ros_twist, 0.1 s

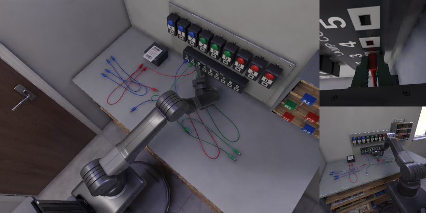R 855 72 87, 70 71 1, 1 1 -100, 13. Base. Camera 229 -345 1145, 25 37 -90, 66 -74 -12

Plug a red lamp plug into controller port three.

twist: {linear: {x: -0.058, y: -0.061, z: -0.001}, angular: {x: 0.00, y: 0.00, z: 0.00}}
gripper: {position: 0.027}
cmd_vel: {linear: {x: -0.004, y: -0.001}, angular: {z: 0.00}}
